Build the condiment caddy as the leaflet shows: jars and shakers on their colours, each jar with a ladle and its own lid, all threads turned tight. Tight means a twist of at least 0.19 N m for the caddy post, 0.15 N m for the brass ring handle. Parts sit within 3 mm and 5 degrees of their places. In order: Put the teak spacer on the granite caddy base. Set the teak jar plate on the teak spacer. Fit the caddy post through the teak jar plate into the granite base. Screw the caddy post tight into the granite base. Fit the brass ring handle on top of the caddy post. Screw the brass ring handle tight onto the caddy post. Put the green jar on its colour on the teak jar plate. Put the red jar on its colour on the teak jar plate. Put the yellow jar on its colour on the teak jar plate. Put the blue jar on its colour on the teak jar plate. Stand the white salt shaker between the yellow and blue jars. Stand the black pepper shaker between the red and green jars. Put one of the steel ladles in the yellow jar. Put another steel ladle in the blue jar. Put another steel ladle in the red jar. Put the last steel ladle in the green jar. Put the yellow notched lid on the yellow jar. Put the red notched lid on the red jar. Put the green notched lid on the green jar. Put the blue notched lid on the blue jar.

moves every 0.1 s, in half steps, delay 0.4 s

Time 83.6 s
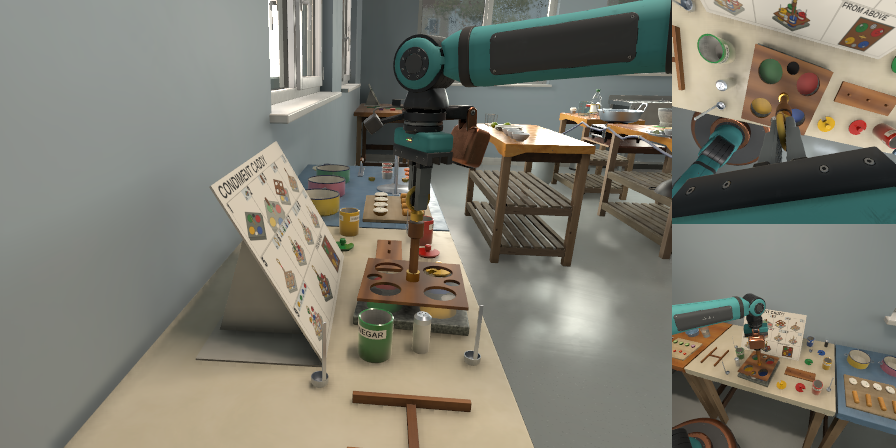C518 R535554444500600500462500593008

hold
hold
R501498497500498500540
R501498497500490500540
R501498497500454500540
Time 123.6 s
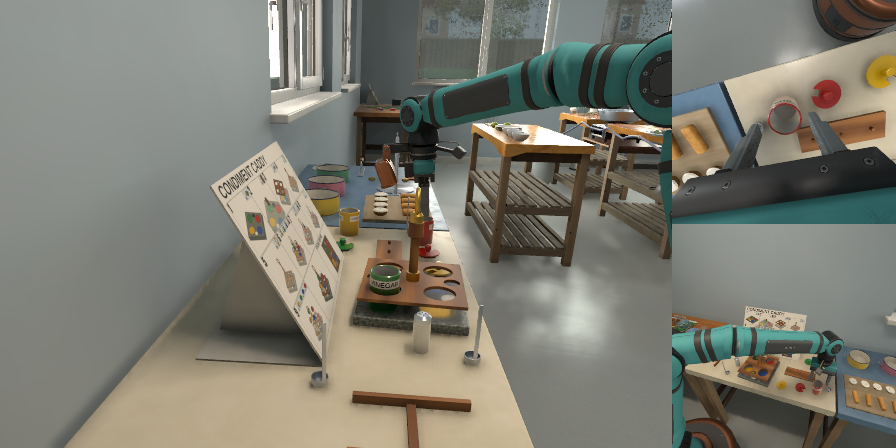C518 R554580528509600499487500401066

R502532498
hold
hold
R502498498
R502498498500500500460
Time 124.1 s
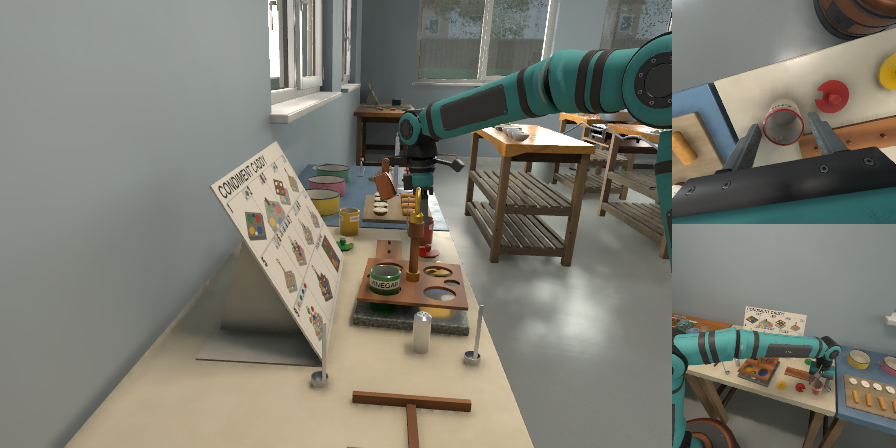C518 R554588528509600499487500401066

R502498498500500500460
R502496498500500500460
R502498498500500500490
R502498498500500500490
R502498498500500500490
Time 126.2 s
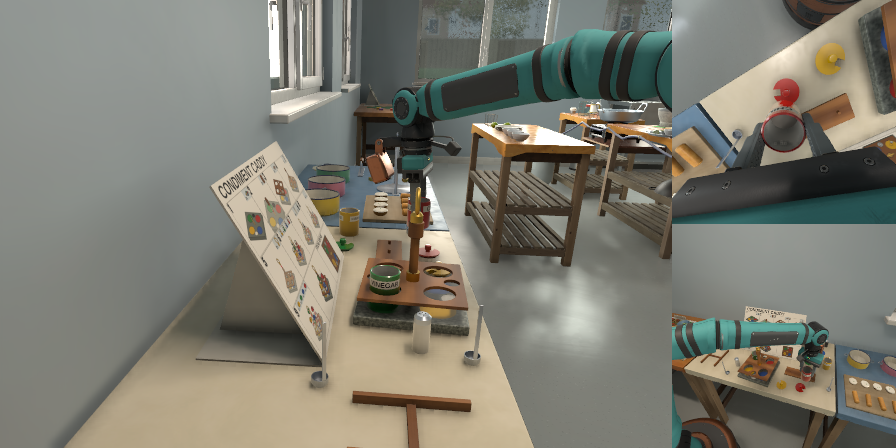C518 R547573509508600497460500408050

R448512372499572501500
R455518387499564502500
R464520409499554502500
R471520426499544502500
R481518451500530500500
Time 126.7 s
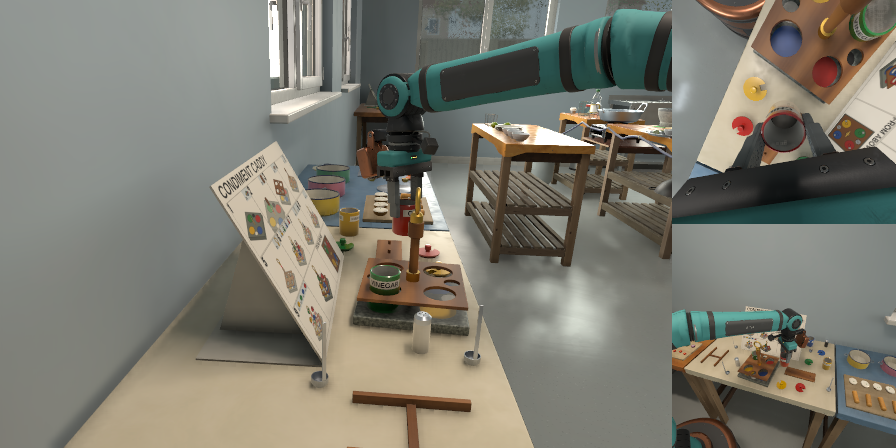C518 R534568478506600493418501442050

R490516468500518500500
R496510483
hold
hold
hold
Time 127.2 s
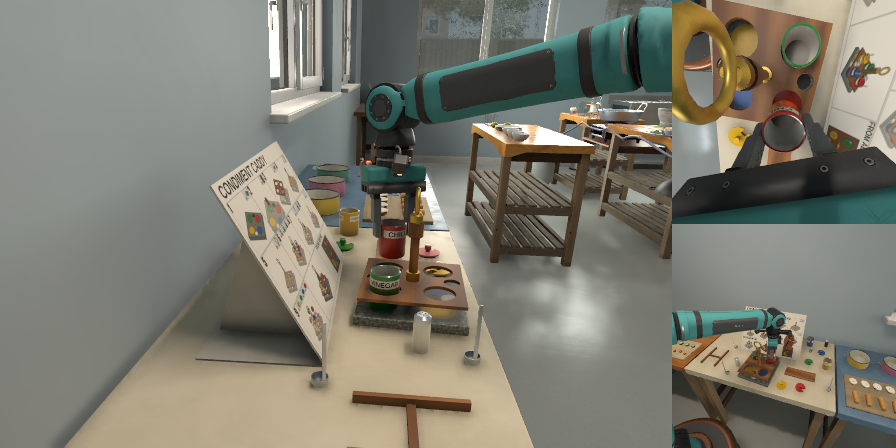C518 R527572459502600492403500478050

hold
R500500498
R500504498
R500508498
R502510498
R502512498
R502512498
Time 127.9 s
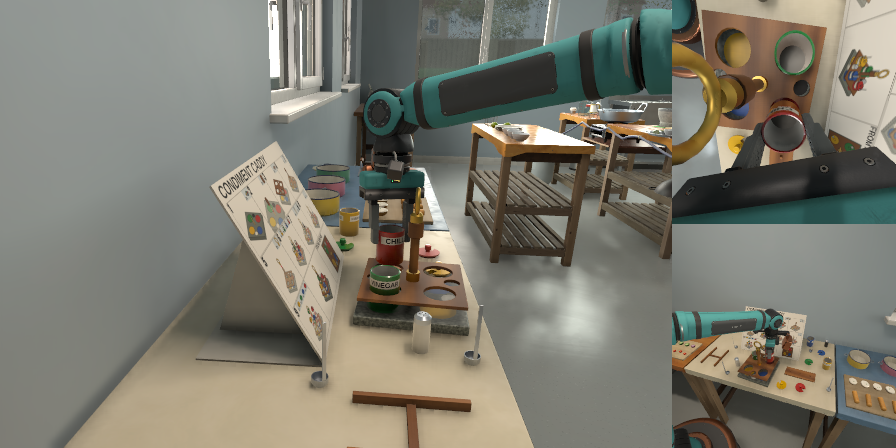C518 R526574457502600491402500481050

R500512498
R500510498
R500510498
R500512498
R502512498
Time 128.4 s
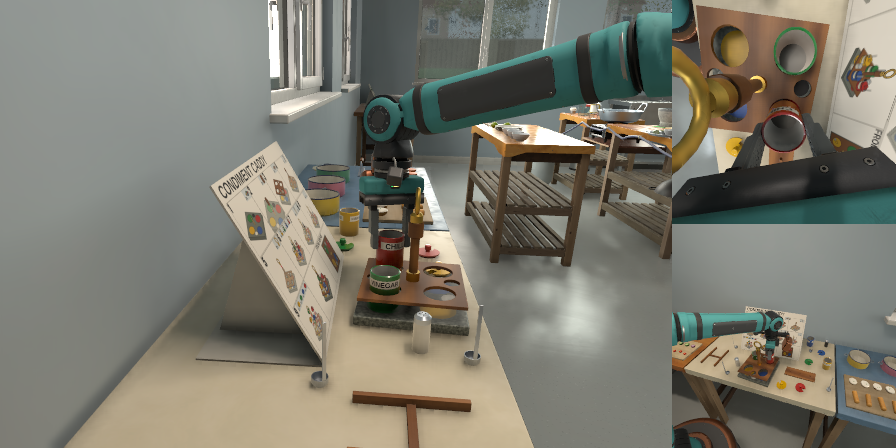C518 R526577457502600491402500481050

R502512498
R502512498
R500512498
R500512498
R500510498
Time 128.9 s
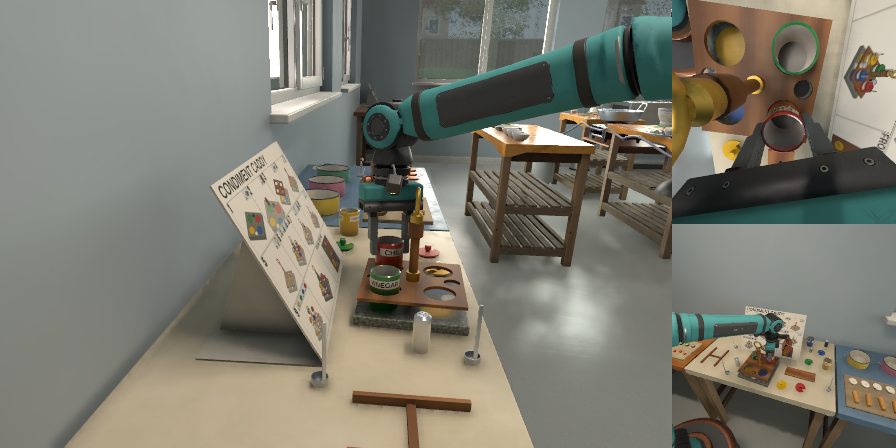C518 R526580457502600491402500481050

R502510498
R502510498
R502510498
R500508498
hold
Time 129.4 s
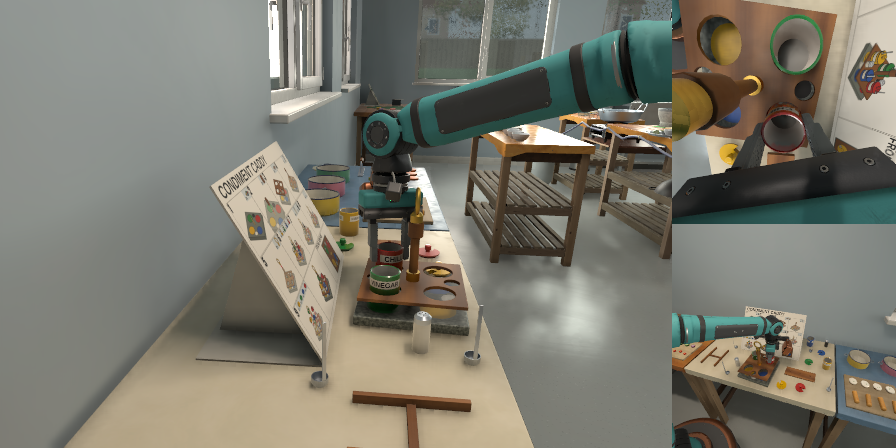C518 R526583457502600491402500481050

hold
R502500498
hold
hold
R500500498500500500510
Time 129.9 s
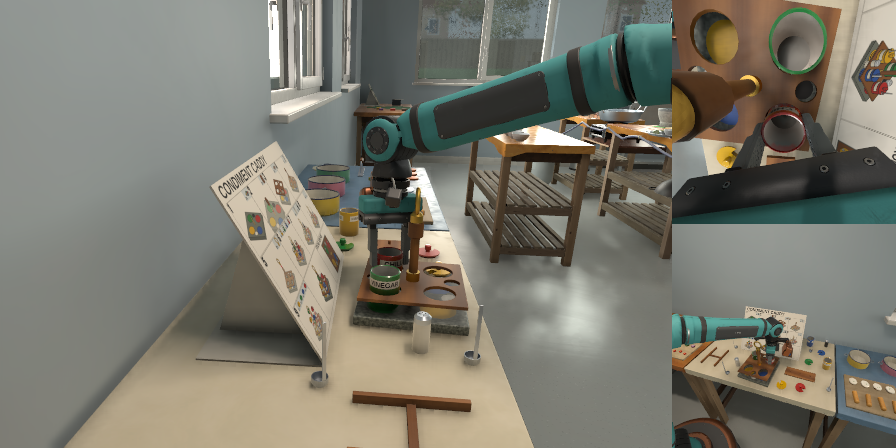C518 R526586458502600491402500481050

R500500498500500500509
hold
hold
hold
hold
R503480496
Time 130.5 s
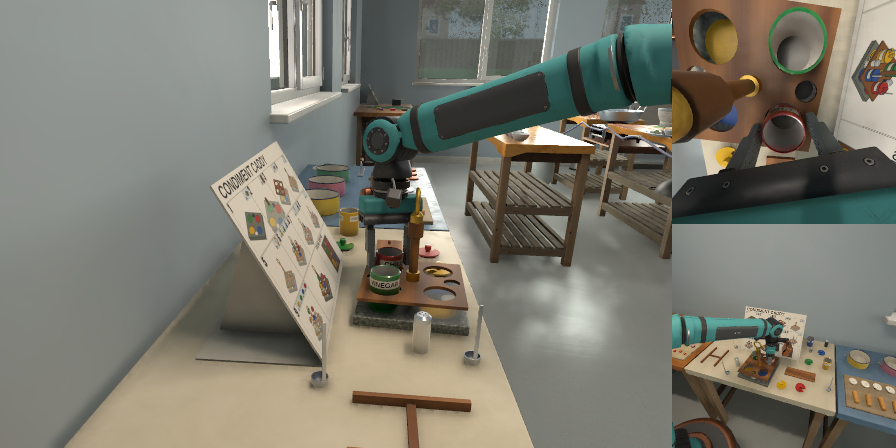C518 R526586458501600491402500481059

R502462498
R502446500
R498444508502496500500
R492450529502486500500
R486460552504474501507
R476472583506460501500
R470480606508448502500
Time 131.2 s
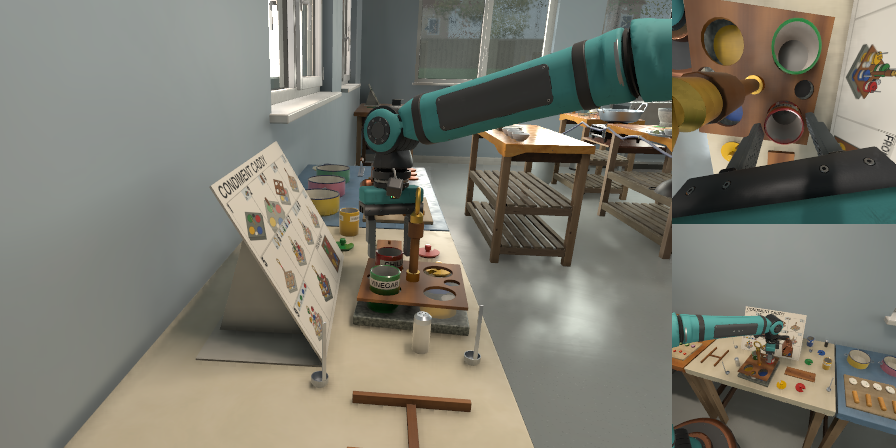C518 R526580458501600491402500481059

R465486625509434503500
R462492640508426506500
R461498650506418506500
R464502654505414503500
R469506653501412501500
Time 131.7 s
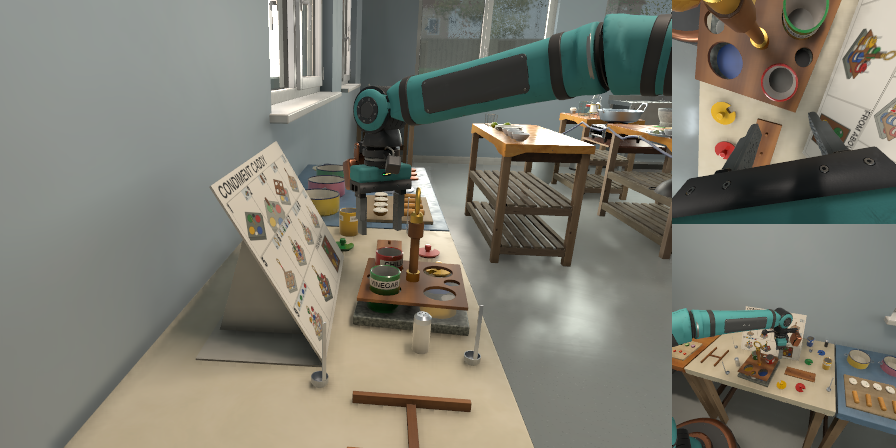C518 R521573473502600495410500457066

R474508653502412499500
R479512649500416496500
R481514644499420494500
R486516628500428494500
R489516612501438494500
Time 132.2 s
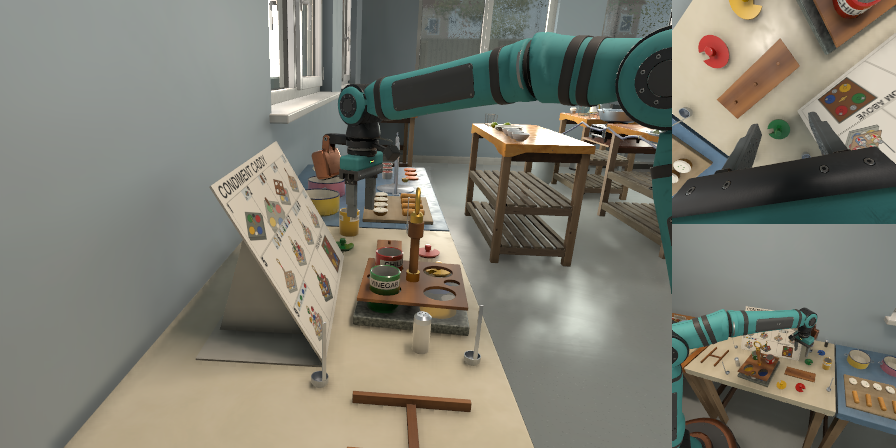C518 R513573505501600499452499412066

R491514591501450494500
R493512574502460494500
R496512552502472494500
R499508534503482496500
R501504516
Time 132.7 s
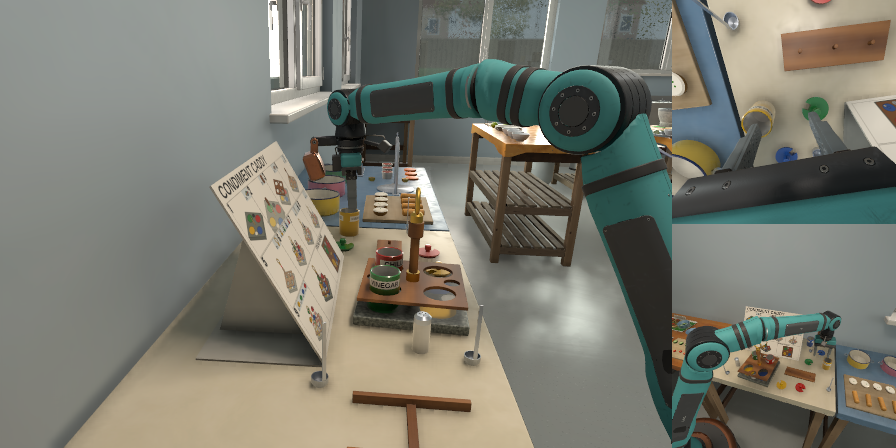C518 R510577532505600500501500400066

hold
hold
R500496498500500500500
hold
hold
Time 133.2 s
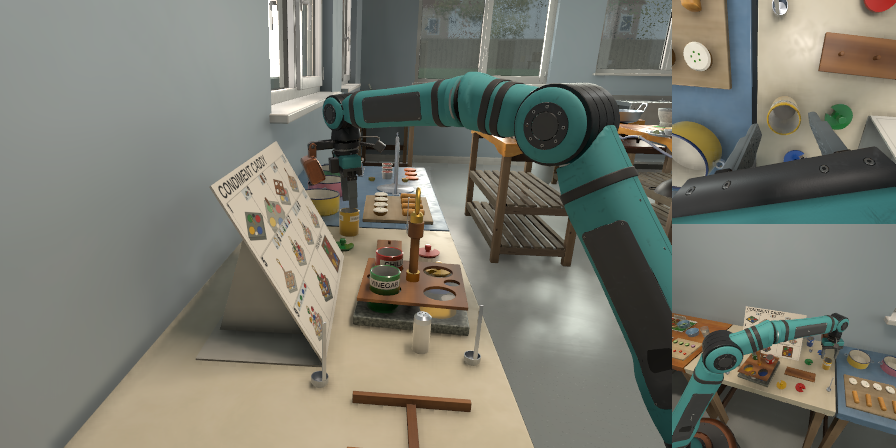C518 R509580544509600502522500402066

hold
hold
hold
hold
R503494497
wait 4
R500510498
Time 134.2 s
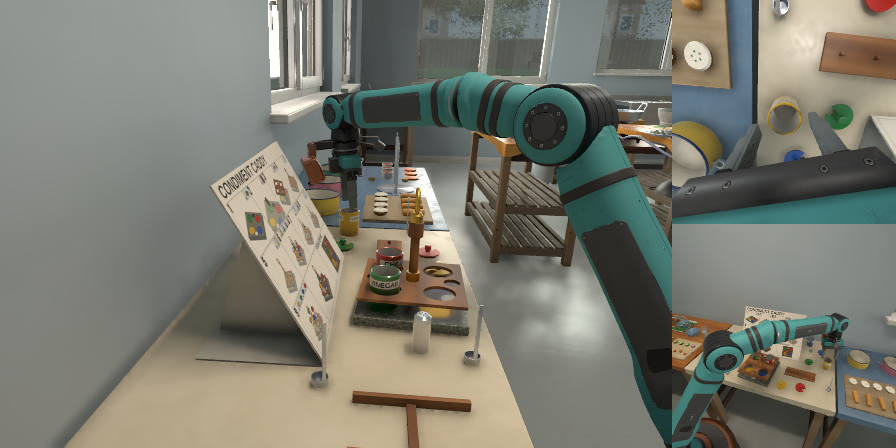C518 R508580544509600502522500402066

R500526498
R500542498
R500550498
R503544497
R502532498
R503516497
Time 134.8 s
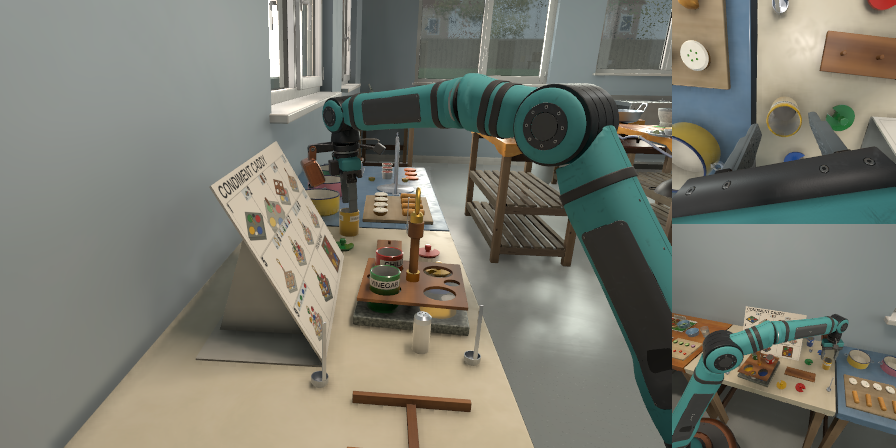C518 R508582544509600502522500402066

hold
R500498498
R500496498500500500460
R500496498500500500460
R502496498500500500460
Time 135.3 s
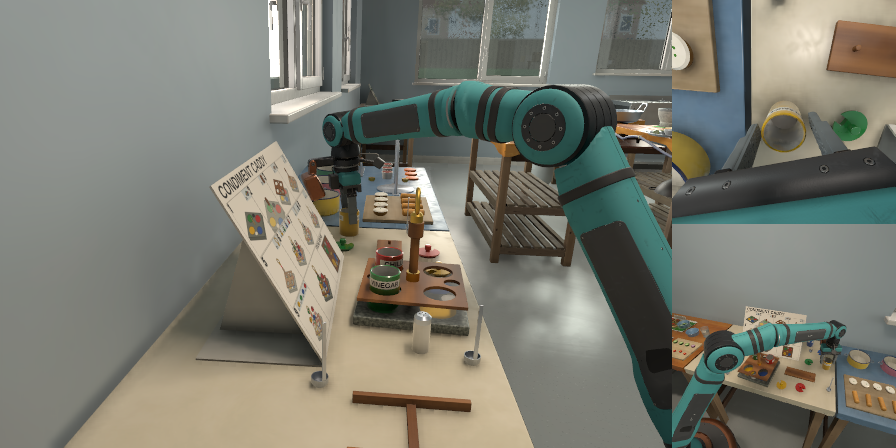C518 R509591544509600502522500402066

R502496498500500500490
R502496498500500500490
R500496498500500500490
hold
hold
hold
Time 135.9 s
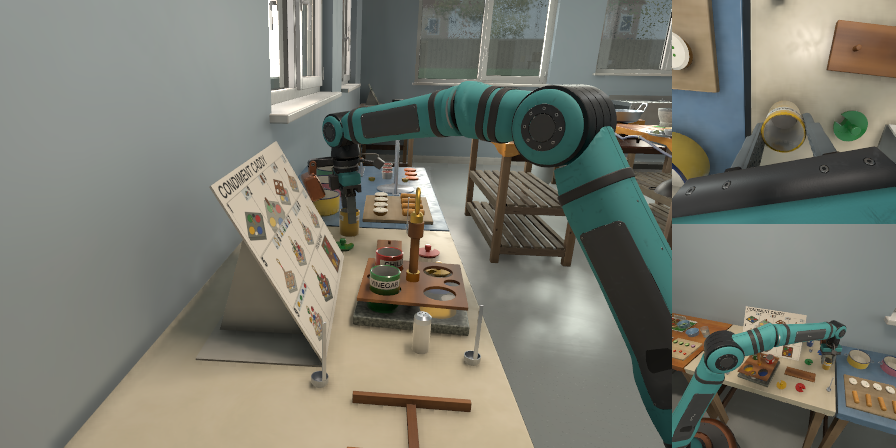C518 R509591544509600501522499402051

hold
R501484494502498500500
R505470489502494500500
R511456468500488500500
R523450446500480500500
R540444415500474500500
R558440394500468500500
R572434381499468502500
R581434375499468502500
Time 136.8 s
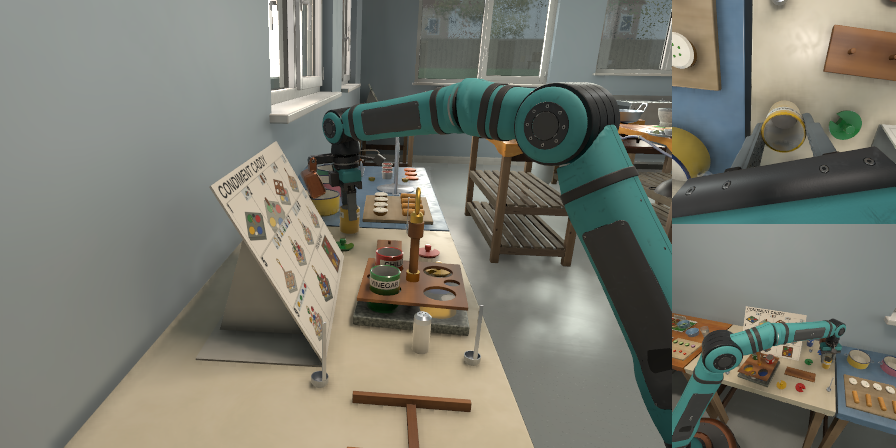C518 R509587542509600502525500403051

R585438374498468499500
R588440372498468499500
R587440372498468499500
R588440371500470500500
R585442369500468500500
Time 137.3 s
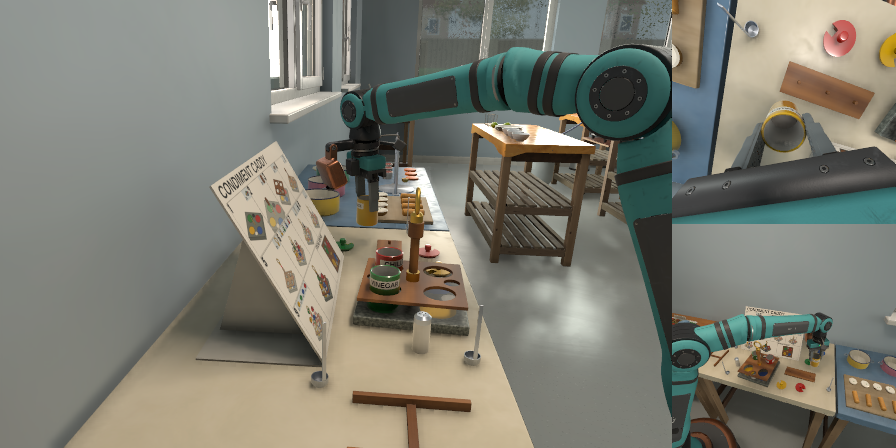C518 R521575521507600504545501411051

R583444367498466499500
R578446364498462499500
R572446361499458499500
R565450355499452499500
R555456352499446498500
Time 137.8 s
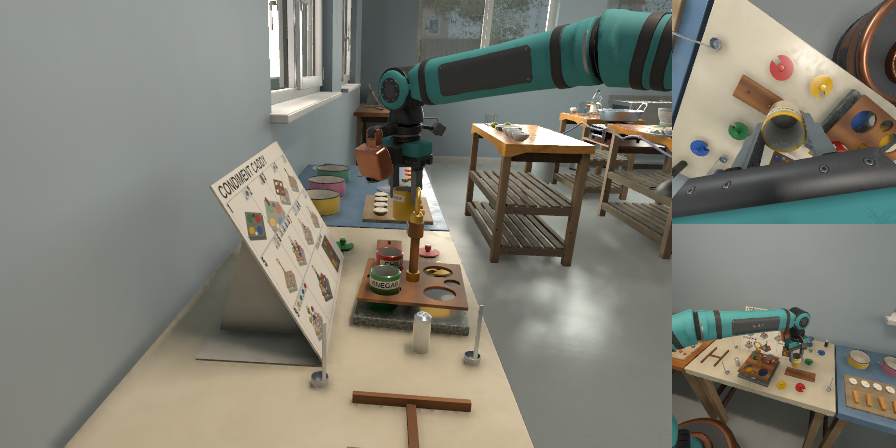C518 R539563494506600506565501424051

R538468349497438500500
R517482351498432501500
R489506364498426501500
R467530382498426501500
R451560411498434500500
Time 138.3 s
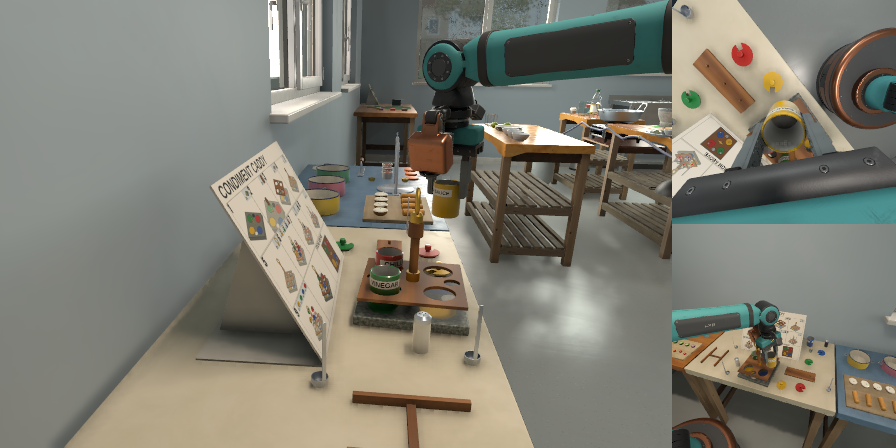C518 R553554467505600508584500446051

R446580434498444500500
R453588459498460500500
R466584476498474500500
R481568490
R491548494500494502500
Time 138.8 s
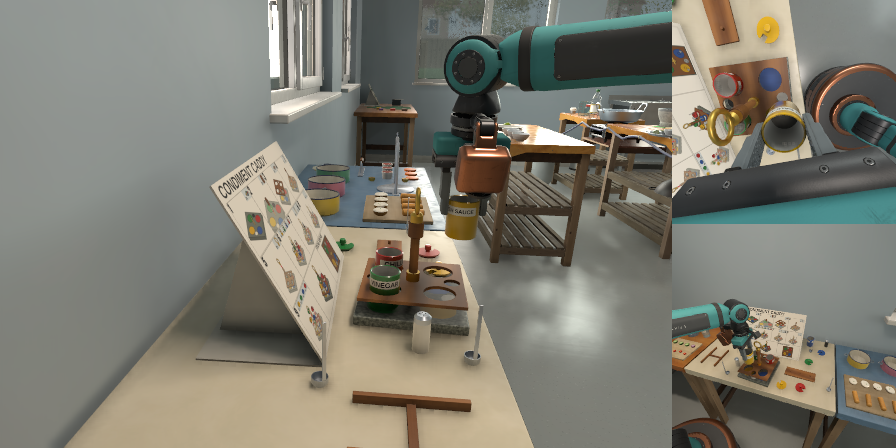C518 R552556437500600509600500499051

R498524498
R500510498
hold
R500498500
hold
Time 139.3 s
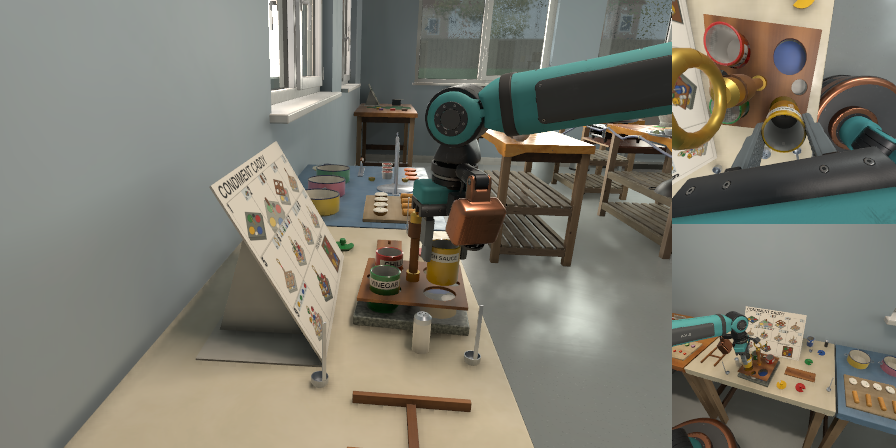C518 R545572431499600508598499518051

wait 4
R502498500
hold
hold
R502500500
R502506500
R502510500
R502512498
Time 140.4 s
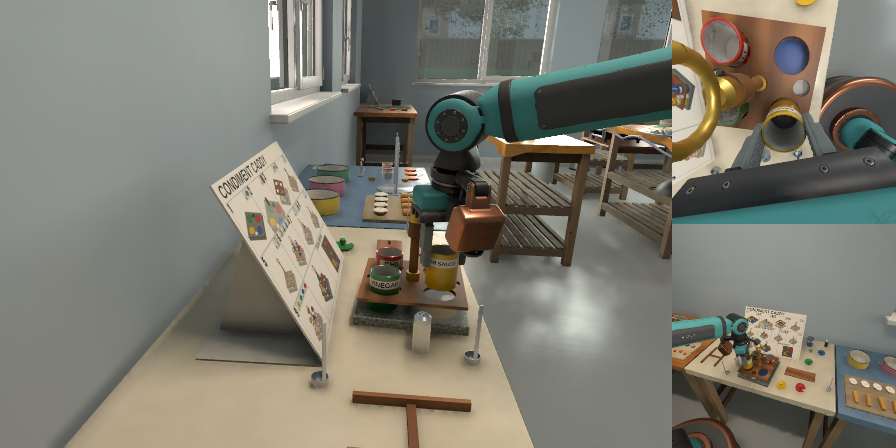C518 R545574431498600508598500519051

R502512498
R502512498
R502512498
R502512500
R502512500
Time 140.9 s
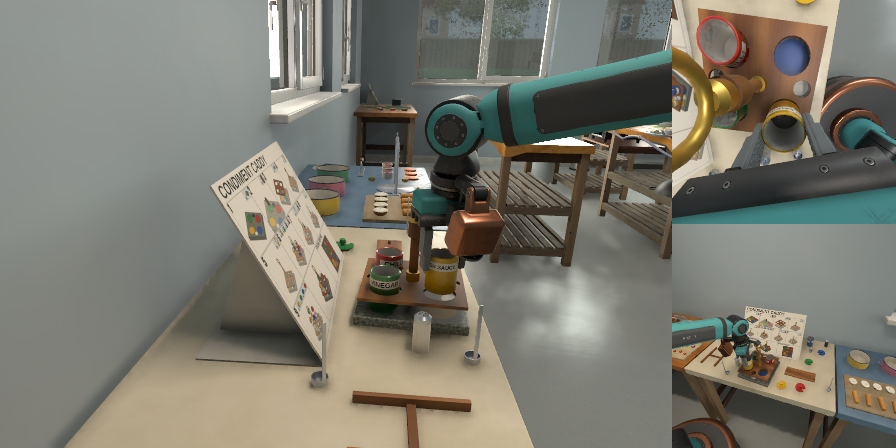C518 R545576431498600508598500519051

R502512500
R500512498
R500512498
R500512498
R502512498
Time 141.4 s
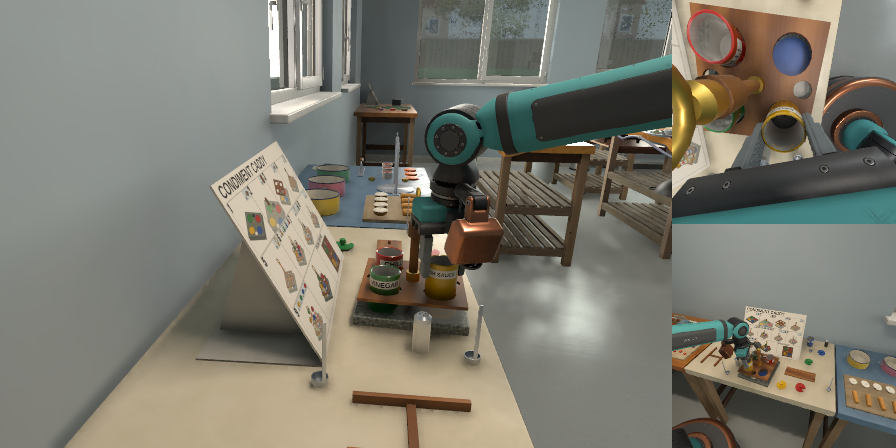C518 R545579431498600508598500519051

R502512498
R502512500
R502510500
R502510500
R502510500
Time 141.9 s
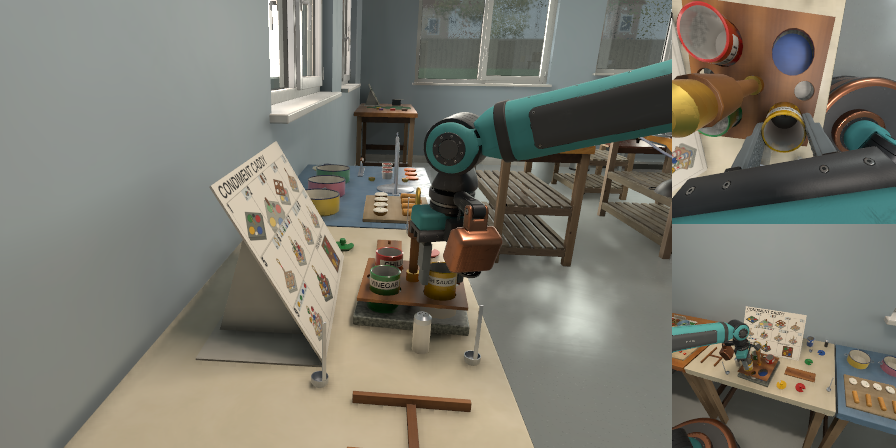C518 R545582431498600508598500519051

R500508498
R500506498
hold
hold
R502502500
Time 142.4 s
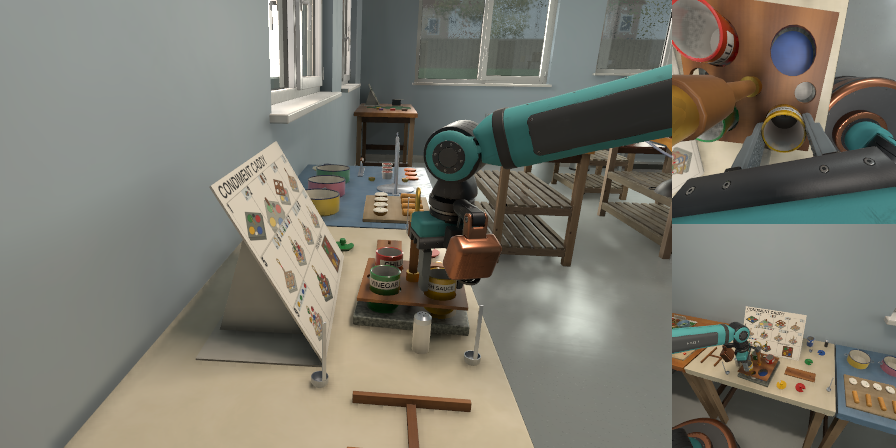C518 R545585432498600508598500519051

hold
hold
R502498498
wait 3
R500498500500500500510
R500498500500500500508
hold
R502498498
hold
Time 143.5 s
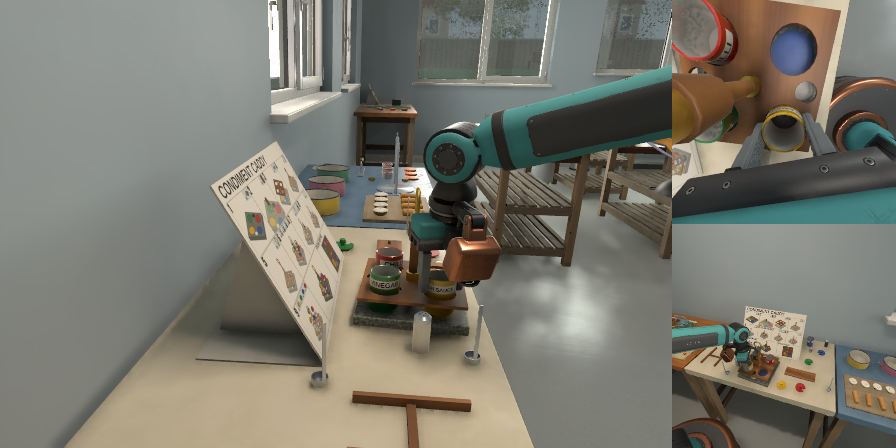C518 R545585431498600509598500519051

hold
hold
R502482500
R502464500
R500444498
R498430498502502500507
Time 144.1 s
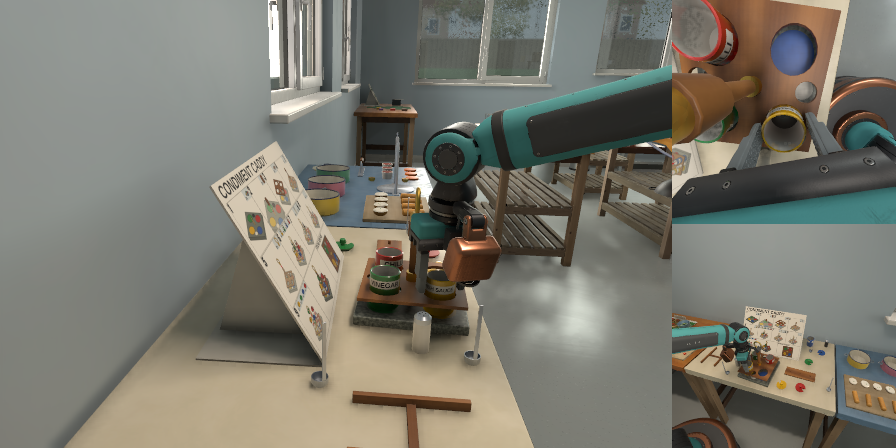C518 R545585431498600508598500519059

R489410492504508501500
R479392490508516501500
R465380490510536500500
R454378499512554500500
R446388513510572499500
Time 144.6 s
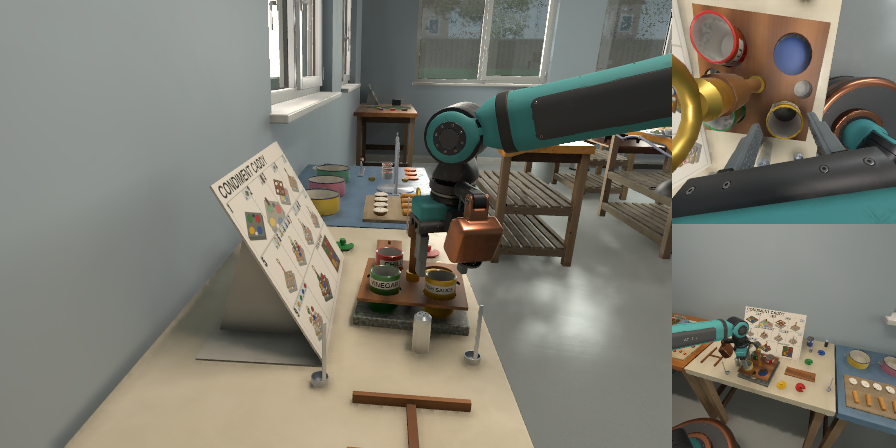C518 R544576431498600509598500518066

R448404527508580500500
R454422543504586500500
R458436552500588500500
R462446560498588501500
R464454566498588501500
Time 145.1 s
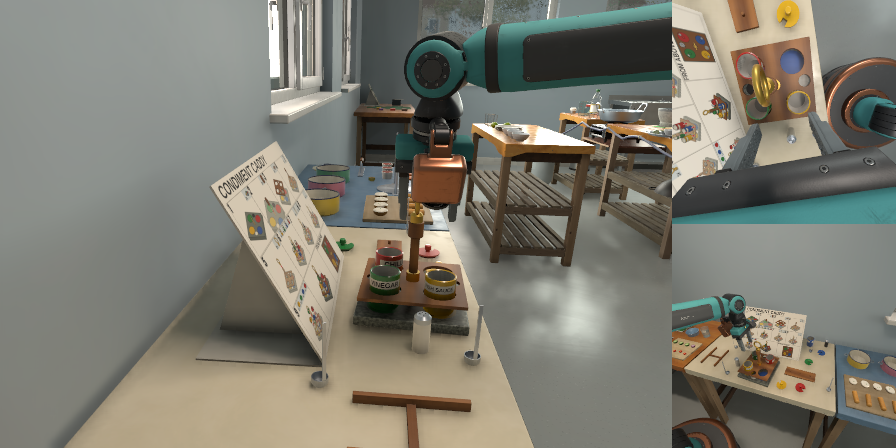C518 R536552431503599516599500485066

R465462568498586504500
R465468572498586504500
R465472575498586506500
R466476578498586506500
R464480580498586508500
